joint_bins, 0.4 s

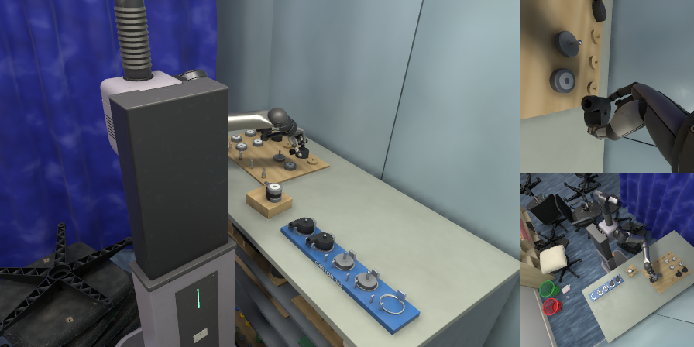R joints 49 16 -70 111 -21 62 93, 70 -619 107, -43 -25 -87, 50 -87 1, 31, tips 13 10 104, 13 69 105, 5 37 53, -8 36 47. Torso joints 811. Base. Camera -799 359 763, 64 -57 -51, -65 -76 4

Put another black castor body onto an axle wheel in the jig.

99 136 172 158 174 174 96 50 128 128 128 128 128 128 128 128 128 128 128 128 128 128 128 128
